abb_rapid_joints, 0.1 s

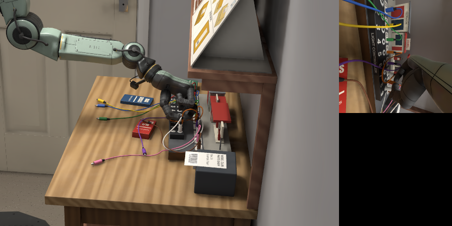R joints 4 8 77 -44 -38 -9, 659 -163 79, 15 -75 -64, 98 20 0, 0, tips 22 41 129, 25 64 132, 8 53 81, -13 50 72. Torso joints 794. Camera 402 -1720 866, 12 89 -44, 99 -11 5
MoveAbsJ [3.7,7.6,76.9,-44.4,-38.1,-9.1], vmax, fine, tool0;
g_MoveTo 0.0;
Set_thumb [22.1,41.4,129.1];
Set_index [24.7,64.4,131.9];
Set_middle [8.5,52.8,80.6];
Set_ring [-13.4,50.4,71.8];
Set_torso [794.1];

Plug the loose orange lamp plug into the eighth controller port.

MoveAbsJ [3.4,7.5,77.0,-44.7,-38.2,-8.8], vmax, fine, tool0;
Set_thumb [22.9,45.7,127.2];
Set_index [25.5,58.9,128.5];
Set_middle [8.4,52.8,80.8];
Set_ring [-13.4,50.4,72.0];
